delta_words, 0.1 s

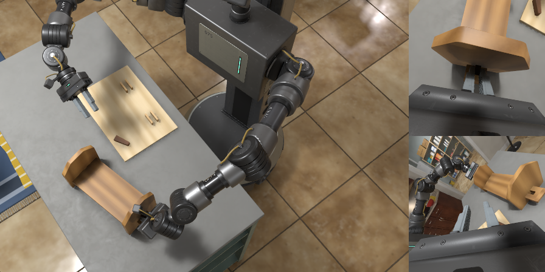R -366 1310 739, 56 37 -74, -76 58 -28, 30. L -184 1481 425, -43 83 34, 62 0 78, 11. Base. Camera 1544, 1 90 44, 100 -1 0

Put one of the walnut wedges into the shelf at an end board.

R right 0 L left 1 down 1 open 19 B500500500
